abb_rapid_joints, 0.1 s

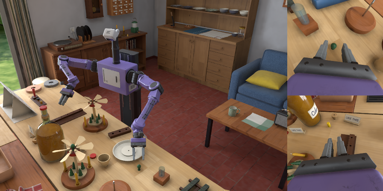R joints 113 50 66 123 26 68 63, 573 -127 917, 79 14 -59, 18 -98 0, 17. L joints 112 68 41 69 48 35 59, 632 666 814, 63 47 -62, 60 -80 0, 46. Torso joints 625. Base. Camera 1530 1361 1852, -72 -52 -47, -58 81 -1
T_ROB_R: MoveAbsJ [112.8,50.3,66.4,123.5,25.7,68.0,63.1], vmax, fine, tool0;
T_ROB_R: g_MoveTo 16.9;
T_ROB_L: MoveAbsJ [111.9,68.0,41.1,69.2,47.8,35.2,59.4], vmax, fine, tool0;
T_ROB_L: g_MoveTo 46.1;
Set_torso [624.6];
Set_base [0.0,0.0,0.0];

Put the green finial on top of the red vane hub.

T_ROB_L: MoveAbsJ [105.2,63.8,42.1,62.0,52.3,29.6,61.1], vmax, fine, tool0;
Set_base [-0.2,0.0,0.0];
